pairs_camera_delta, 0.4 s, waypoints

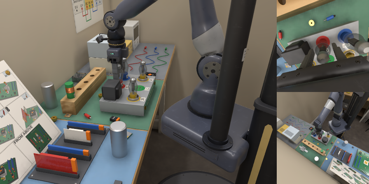R -86 -80 989, 1 88 48, 23 -47 85, 56. Base. Camera 517, -2 -88 -48

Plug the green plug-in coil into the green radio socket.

position x=-1 y=-40 z=-21 rotation rx=-0.1 ry=-0.1 rz=+0.2
